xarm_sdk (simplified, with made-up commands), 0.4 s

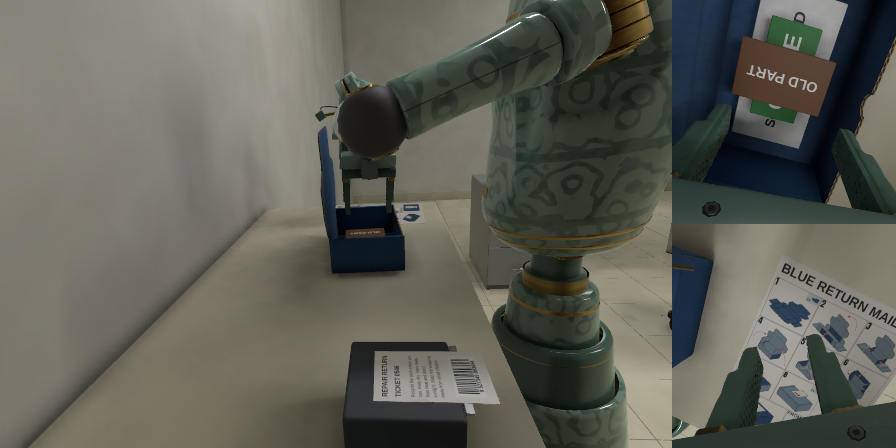R 491 -242 161, 7 19 -98, 66 -74 -10, 35. L 395 34 114, 6 -9 -99, -98 -21 -4, 78. Base. Camera 270 866 349, 22 -93 -30, -97 -21 -7
right.set_servo_cartesian([490.8, -242.3, 160.8, -174.4, -10.2, 40.9])
right.set_gripper_position(270)
left.set_servo_cartesian([395.2, 33.6, 114.1, -177.9, -5.9, -78.2])
left.set_gripper_position(604)
base.move(0.0, 0.0, 0.0)

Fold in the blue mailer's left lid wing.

right.set_servo_cartesian([499.3, -218.3, 185.0, -170.5, -22.2, 52.3])
right.set_gripper_position(308)
left.set_servo_cartesian([365.7, 112.8, 127.6, -176.0, -22.5, -72.5])
left.set_gripper_position(354)
